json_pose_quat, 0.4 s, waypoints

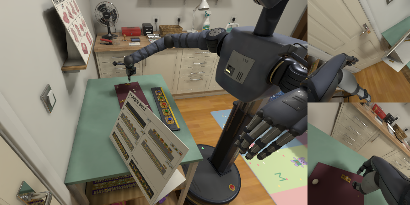R 477 -636 70, 0 0 -100, -31 -95 0, 12, tips 15 28 125, 15 66 125, 6 43 74, -10 40 66, -21 39 59. L 400 345 427, 0 0 -100, -100 0 0, 96, tips 15 12 123, 21 -106 124, 4 -106 125, -13 -107 122, -28 -104 102. Base. Camera 729 474 718, -31 -72 -62, -93 37 3
{"right": {"position": [0.477, -0.636, 0.070], "rotation": [0.000, -0.988, 0.157, 0.001], "gripper": 0.012, "thumb": [0.015, 0.028, 0.125], "index": [0.015, 0.066, 0.125], "middle": [0.006, 0.043, 0.074], "ring": [-0.010, 0.040, 0.066], "little": [-0.021, 0.039, 0.059]}, "left": {"position": [0.400, 0.345, 0.427], "rotation": [0.000, -0.707, 0.707, 0.000], "gripper": 0.096, "thumb": [0.015, 0.012, 0.123], "index": [0.021, -0.106, 0.124], "middle": [0.004, -0.106, 0.125], "ring": [-0.013, -0.107, 0.122], "little": [-0.028, -0.104, 0.102]}, "base": [0.000, 0.000, 0.000]}

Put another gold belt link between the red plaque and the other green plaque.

{"right": {"position": [0.491, -0.641, 0.034], "rotation": [0.000, -0.988, 0.156, 0.001], "index": [0.015, 0.065, 0.125], "middle": [0.007, 0.044, 0.075], "ring": [-0.010, 0.040, 0.065]}, "left": {"position": [0.401, 0.345, 0.426]}}
